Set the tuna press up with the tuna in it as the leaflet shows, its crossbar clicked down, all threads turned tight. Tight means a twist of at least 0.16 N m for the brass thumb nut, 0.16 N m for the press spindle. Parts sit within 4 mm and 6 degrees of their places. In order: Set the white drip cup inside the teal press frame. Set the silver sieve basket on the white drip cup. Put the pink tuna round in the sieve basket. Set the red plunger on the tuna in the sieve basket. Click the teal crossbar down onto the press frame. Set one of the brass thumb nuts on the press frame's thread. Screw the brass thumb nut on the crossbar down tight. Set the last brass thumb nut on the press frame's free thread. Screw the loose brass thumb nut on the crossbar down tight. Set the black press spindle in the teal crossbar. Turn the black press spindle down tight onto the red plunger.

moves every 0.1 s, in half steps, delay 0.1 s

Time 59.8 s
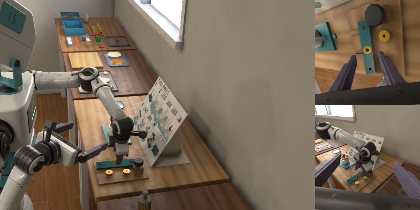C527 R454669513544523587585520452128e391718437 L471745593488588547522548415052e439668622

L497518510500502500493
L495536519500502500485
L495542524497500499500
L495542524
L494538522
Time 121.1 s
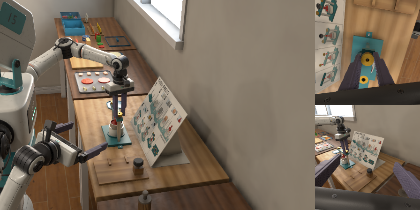C527 R454669513544523587585520452128e392718436 L468728653500600500407500462029e400658685

L500504500500612500500
L500504500500612500500
L500504500500612500500e499508503
L500504500500612500500
L500504500500610500500
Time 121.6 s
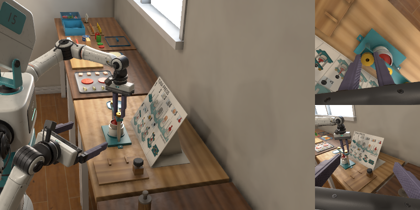C527 R454669513544523587585520452128e392718437 L468728653500600500421500562029e400661686

L500504500500610500500e502502499
L500502500500612500500
L500504500500606500510
L500504500500566500500
hold
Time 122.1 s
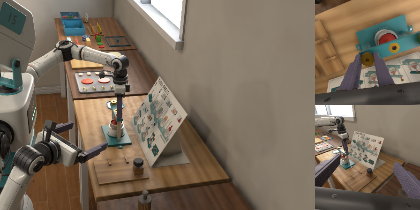C527 R454669513544523587585520452128e392718436 L468728653500600500500500600037e401662686

L500502500
hold
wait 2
L500500500500454500500
L500500500500408500500
L500500500500392500500e499490498
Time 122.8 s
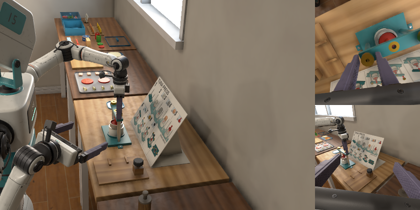C527 R454669513544523587585520452128e392718436 L468729653500600500477500597039e400662686

L500500500500390500500
L500498500500388500500
L500500500498388501500e499492498
L500500500500390500500
L500500500500390500500
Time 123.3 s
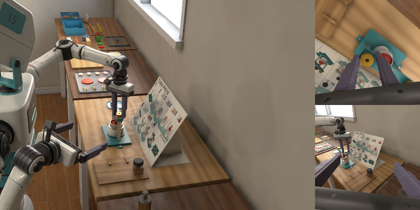C527 R454669513544523587585520452128e392718436 L468729653500600500404500529039e400660685

L500500500500390500500
L500500500500390500500e499490498
L500500500500390500500
L502500499500390500500
L500502500500390500500e497492499
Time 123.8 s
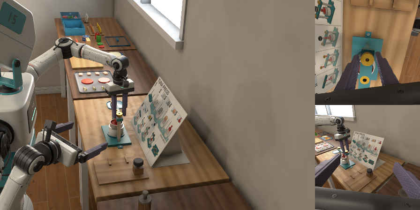C527 R454669513544523587585520452128e392718437 L468728653500600500427500432039e400658685

L500500500500390500500
L500498500500390500500
L500500500500388500500e498488496
L500500500500388500500
L500500500500390500500
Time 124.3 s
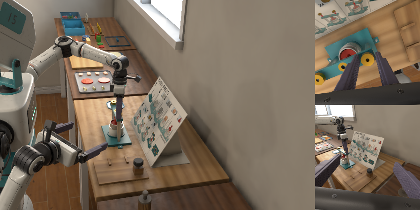C527 R454669513544523587585520452128e392718436 L468729653500600500523500403039e400655684

L500500500500390500500
L500500500500390500500e500486496
L500500500500390500500
L500500500500390500500
L500500500501390502500
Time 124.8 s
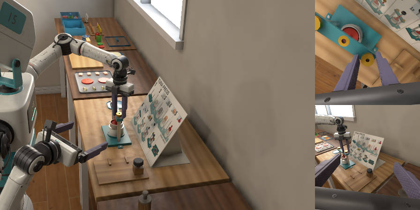C527 R454669513544523587585520452128e391718437 L468729653500600500596500470039e400653684

L500500500500390500500e501486493
L500500500500390500500
L500500500498396501500
L500500500500436500500
L500500500500478500500
